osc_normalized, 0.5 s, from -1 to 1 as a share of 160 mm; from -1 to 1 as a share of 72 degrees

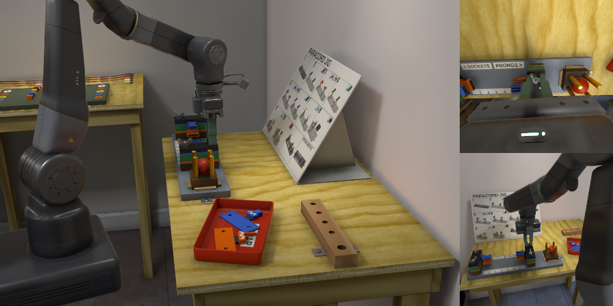R 467 52 917, 0 0 -100, -20 -98 0, 14. Base. Camera -15 -1214 1395, 36 86 -36, 92 -40 -2

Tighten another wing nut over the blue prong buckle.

[0.001, -0.003, -0.001, 0.003, -0.005, -0.478, 1.00, 0.000, 0.000, 0.000]
